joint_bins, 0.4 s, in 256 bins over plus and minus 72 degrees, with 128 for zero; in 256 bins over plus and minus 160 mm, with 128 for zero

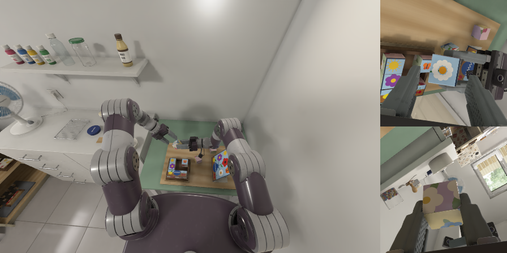R joints -12 70 10 85 -81 -75 37, 469 116 173, 0 98 -21, -93 8 37, 41. L joints 15 35 28 83 -134 -55 -40, 473 164 212, 0 -61 -79, 17 -78 60, 59. Torso joints 783. Base. Camera 21 8 876, 65 5 -76, 8 -100 0

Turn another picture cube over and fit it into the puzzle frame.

128 128 128 128 128 128 128 95 124 132 131 127 134 133 125 160 128 128 128 128
